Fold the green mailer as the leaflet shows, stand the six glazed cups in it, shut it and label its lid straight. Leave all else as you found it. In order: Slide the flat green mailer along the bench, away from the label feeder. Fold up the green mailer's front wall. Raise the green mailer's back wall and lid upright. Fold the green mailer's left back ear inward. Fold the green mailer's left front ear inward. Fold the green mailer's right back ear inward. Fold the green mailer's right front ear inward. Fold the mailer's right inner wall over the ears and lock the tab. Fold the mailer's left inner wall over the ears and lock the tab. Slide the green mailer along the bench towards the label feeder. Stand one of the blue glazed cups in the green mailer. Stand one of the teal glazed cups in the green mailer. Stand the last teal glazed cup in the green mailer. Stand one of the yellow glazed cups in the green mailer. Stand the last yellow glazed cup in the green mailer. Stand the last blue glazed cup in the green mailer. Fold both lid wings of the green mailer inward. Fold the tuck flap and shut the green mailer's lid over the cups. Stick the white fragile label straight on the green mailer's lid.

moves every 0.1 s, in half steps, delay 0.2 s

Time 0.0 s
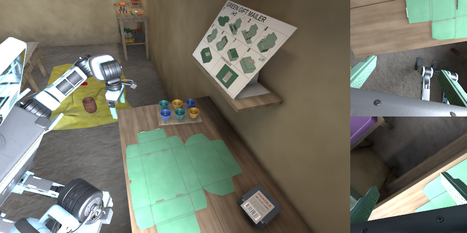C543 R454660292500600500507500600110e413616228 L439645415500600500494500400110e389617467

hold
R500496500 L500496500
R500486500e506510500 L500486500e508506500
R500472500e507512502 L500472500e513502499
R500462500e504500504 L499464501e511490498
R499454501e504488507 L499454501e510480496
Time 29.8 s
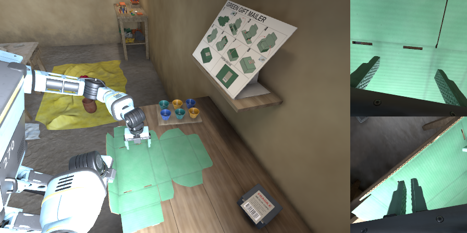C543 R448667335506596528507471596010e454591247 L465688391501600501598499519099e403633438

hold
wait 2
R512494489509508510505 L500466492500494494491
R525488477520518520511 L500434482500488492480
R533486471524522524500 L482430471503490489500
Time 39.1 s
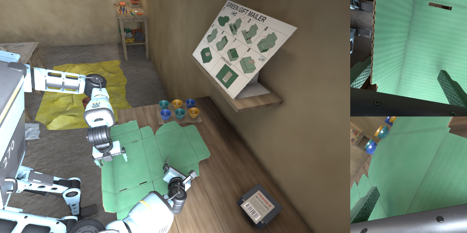C543 R516684363508541591584546472110e455629274 L439690366506600502595494529110e407628436

L501518501
hold
hold
R492476500513494496496 L500516500
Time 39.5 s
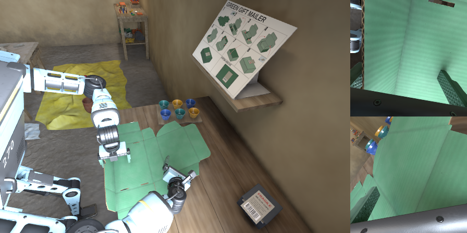C543 R516684363508541591584546472110e455629274 L441692367498600499595502530109e406629435

R482450498526486493486 L500518500
R478442493530484492500 L500518500500502506500
R479440489530482489485
R480438480529480487500
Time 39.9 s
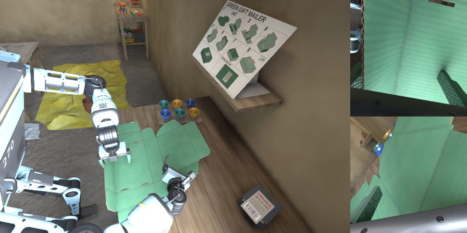C543 R514679363504532595587546481096e454630271 L441692367499600499595501530109e406629435

R476442479526478484481e498496483
R472442477524478481500
R463446477520478480479
R453452475517478477500
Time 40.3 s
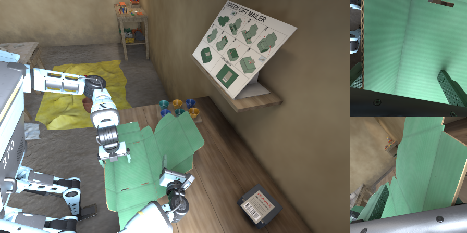C543 R508666359492511599592540503067e453632267 L441692367500600500595500530109e407629435

R446458476514478474478
R436466474513482472500
R429474475510488472483
R429490475507494475500
